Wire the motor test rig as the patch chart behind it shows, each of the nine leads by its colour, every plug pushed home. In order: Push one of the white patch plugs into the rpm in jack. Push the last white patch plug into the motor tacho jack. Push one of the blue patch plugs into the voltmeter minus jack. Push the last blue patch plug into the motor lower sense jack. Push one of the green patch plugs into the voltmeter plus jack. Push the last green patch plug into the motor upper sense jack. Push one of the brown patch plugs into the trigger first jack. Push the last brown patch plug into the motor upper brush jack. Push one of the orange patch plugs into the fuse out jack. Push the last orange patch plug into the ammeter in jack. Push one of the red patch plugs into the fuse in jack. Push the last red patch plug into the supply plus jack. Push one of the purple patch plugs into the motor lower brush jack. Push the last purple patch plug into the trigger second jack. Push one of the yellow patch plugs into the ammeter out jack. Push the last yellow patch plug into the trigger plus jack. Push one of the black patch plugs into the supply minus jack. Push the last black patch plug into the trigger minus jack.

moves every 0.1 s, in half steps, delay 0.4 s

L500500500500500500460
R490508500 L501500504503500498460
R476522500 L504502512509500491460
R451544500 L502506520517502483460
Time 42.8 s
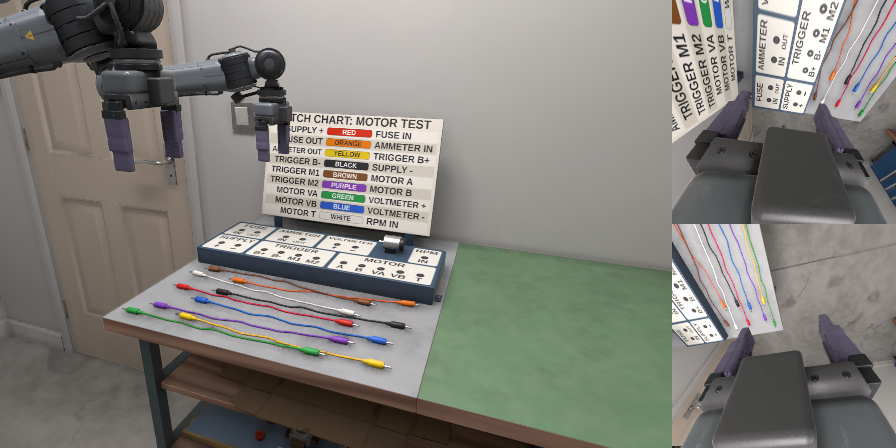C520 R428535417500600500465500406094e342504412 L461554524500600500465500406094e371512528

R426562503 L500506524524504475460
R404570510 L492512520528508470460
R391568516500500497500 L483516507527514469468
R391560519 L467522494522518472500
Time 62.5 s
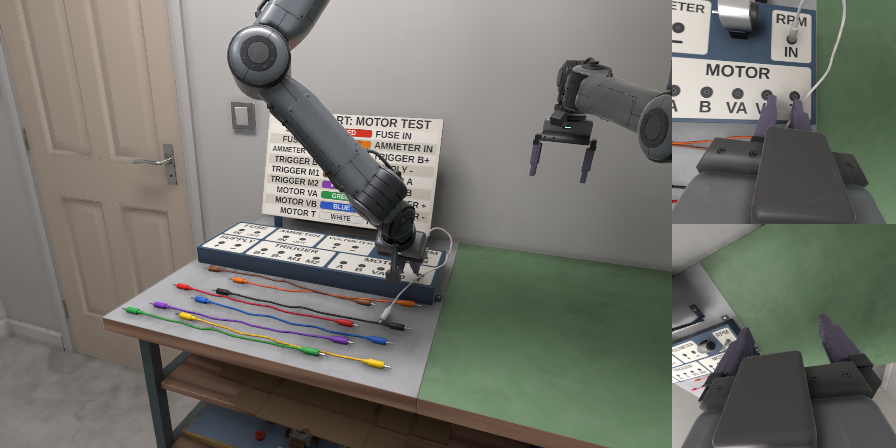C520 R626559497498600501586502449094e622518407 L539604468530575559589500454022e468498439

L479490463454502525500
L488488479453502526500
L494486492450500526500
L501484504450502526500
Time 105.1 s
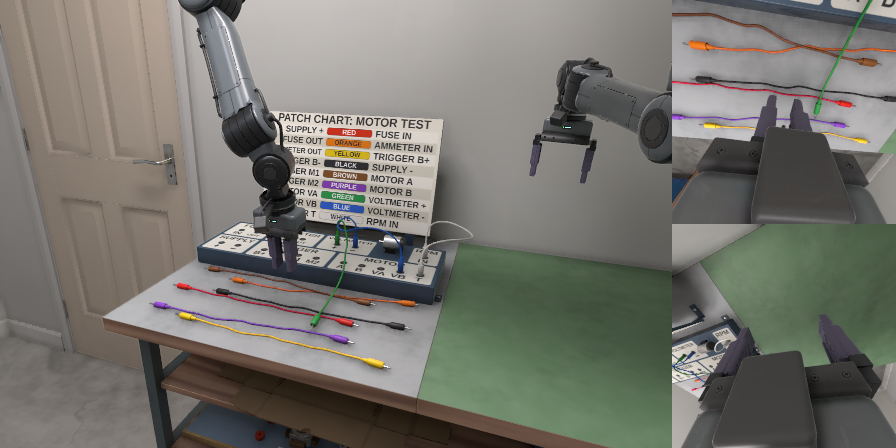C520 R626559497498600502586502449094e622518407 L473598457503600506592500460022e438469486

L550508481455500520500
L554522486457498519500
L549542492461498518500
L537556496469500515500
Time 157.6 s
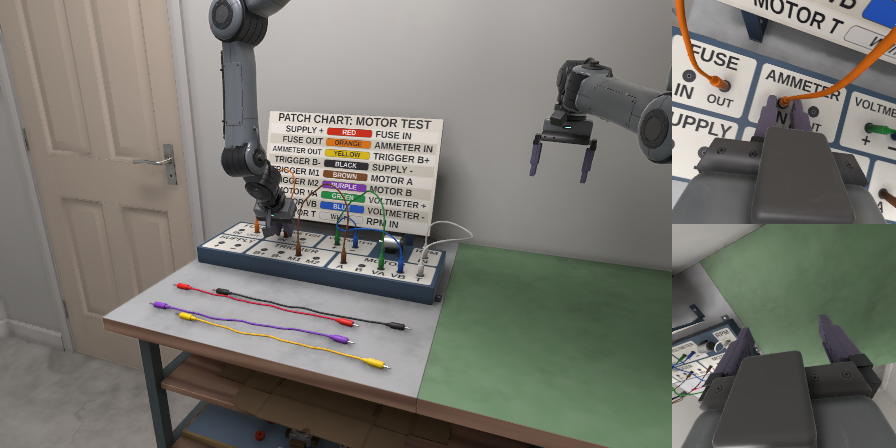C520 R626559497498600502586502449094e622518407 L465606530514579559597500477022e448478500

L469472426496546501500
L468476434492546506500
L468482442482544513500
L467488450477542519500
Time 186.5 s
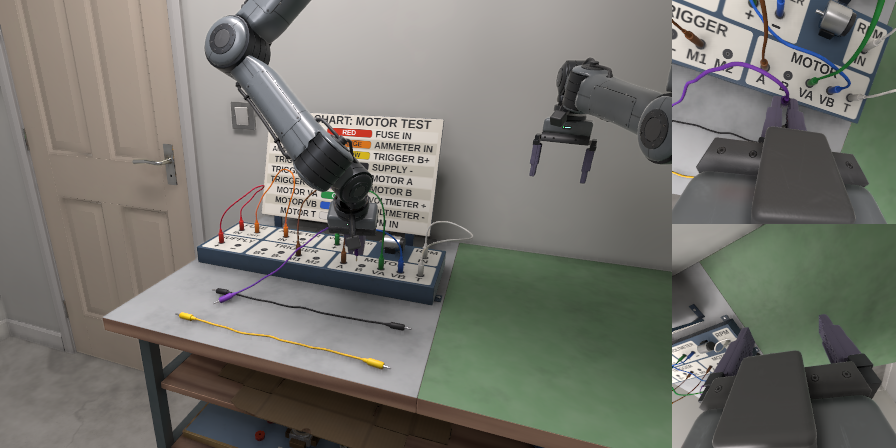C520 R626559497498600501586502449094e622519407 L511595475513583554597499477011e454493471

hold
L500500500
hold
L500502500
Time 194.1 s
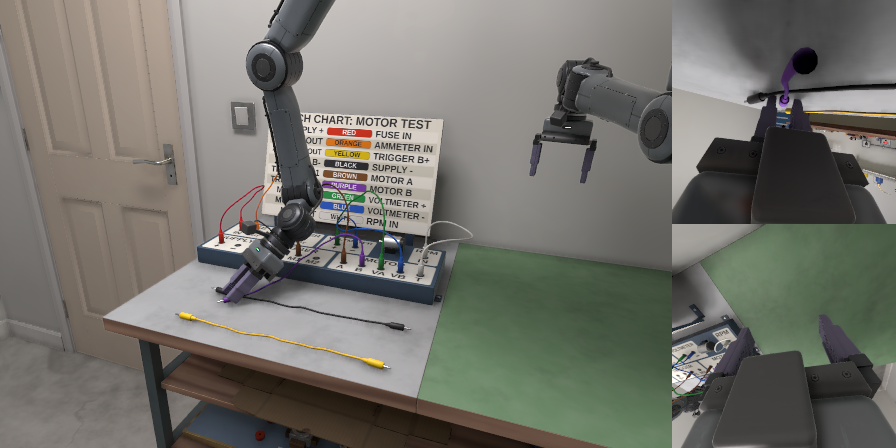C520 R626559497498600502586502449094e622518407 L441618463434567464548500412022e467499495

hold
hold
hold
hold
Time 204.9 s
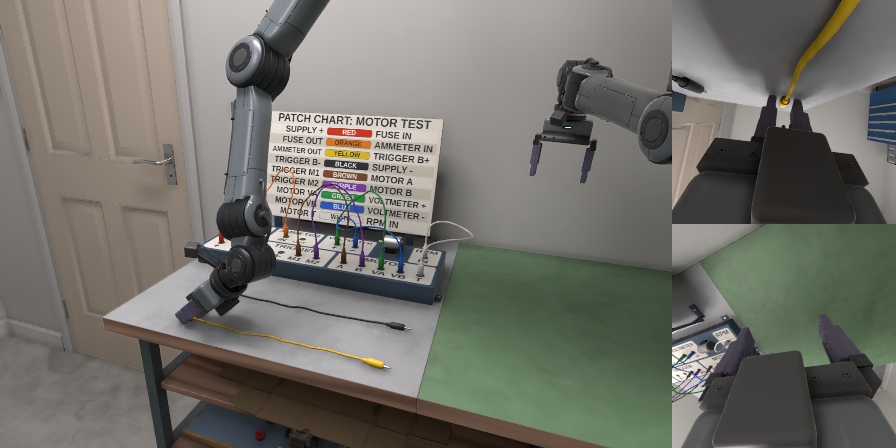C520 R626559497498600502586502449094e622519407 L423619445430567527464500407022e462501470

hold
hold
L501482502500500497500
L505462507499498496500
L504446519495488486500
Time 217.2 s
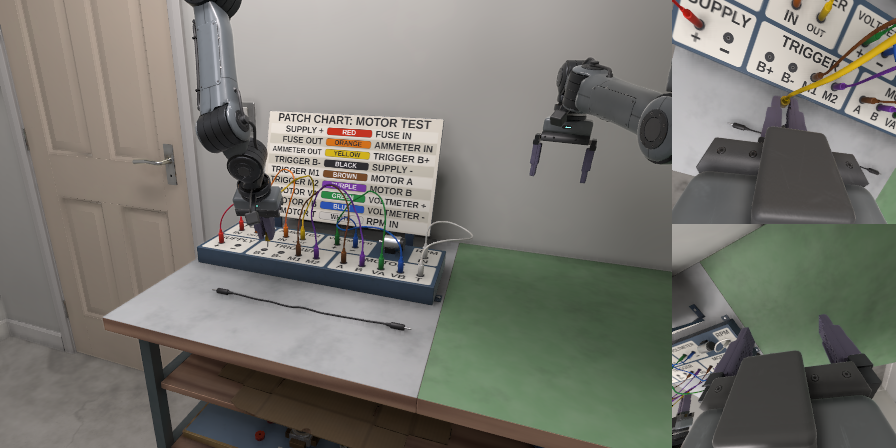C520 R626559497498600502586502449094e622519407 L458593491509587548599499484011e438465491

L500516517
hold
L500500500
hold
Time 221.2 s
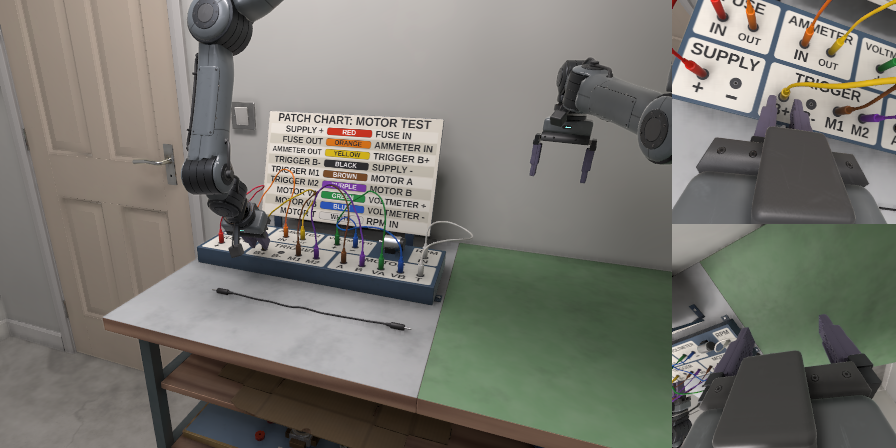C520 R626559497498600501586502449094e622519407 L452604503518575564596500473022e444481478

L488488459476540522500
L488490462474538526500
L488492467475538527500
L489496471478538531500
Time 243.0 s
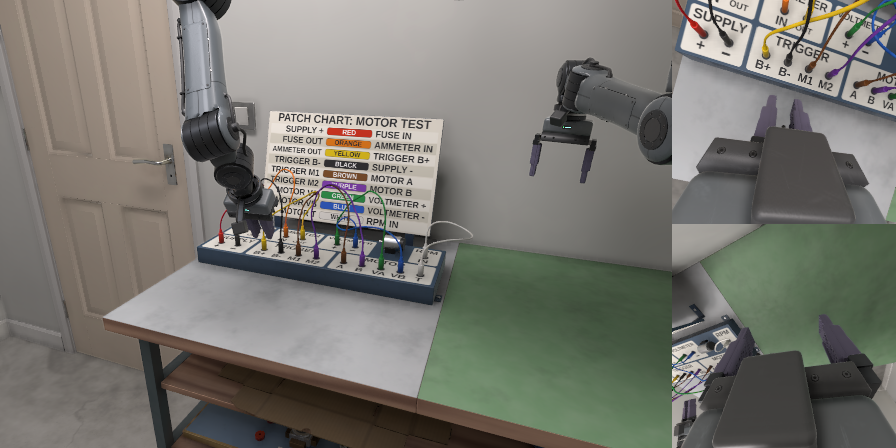C520 R626559497498600502586502449094e622519407 L459587480512584553597500477022e436467476

hold
hold
hold
hold
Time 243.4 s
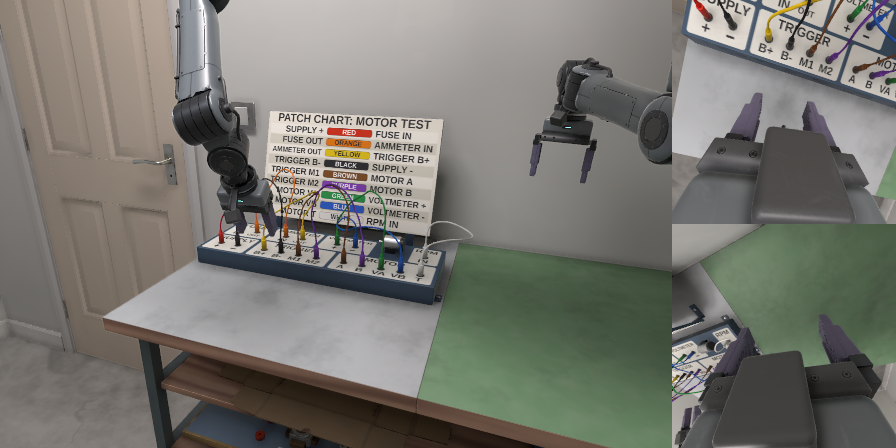C520 R626559497498600502586502449094e622519407 L457584474512587548597500477059e435463481

hold
hold
hold
hold
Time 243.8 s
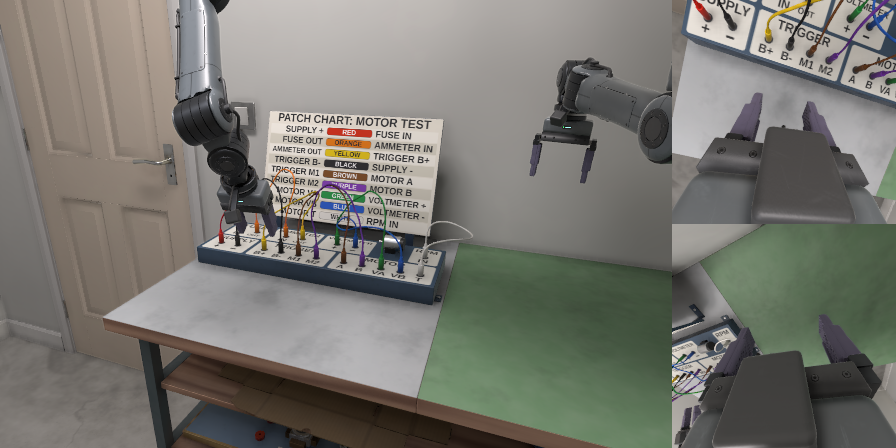C520 R626559497498600501586502449094e622518407 L457584474512587548597500477059e435463480

hold
hold
hold
hold
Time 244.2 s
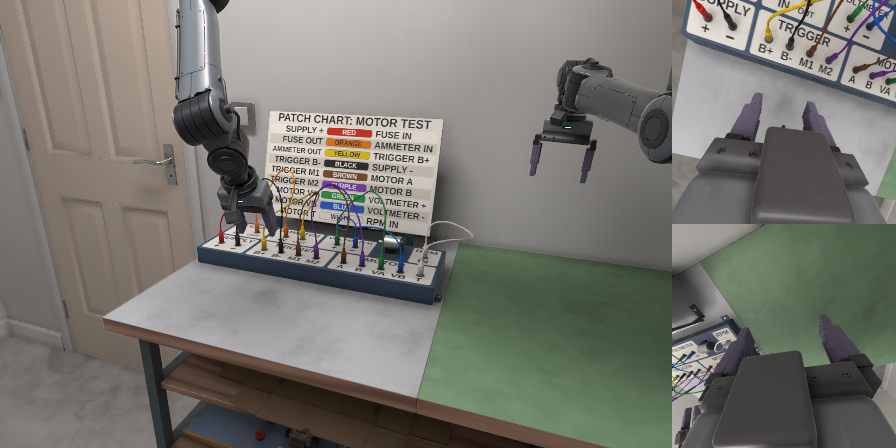C520 R626559497498600502586502449094e622518407 L457584474512587548597500477059e435463480

done
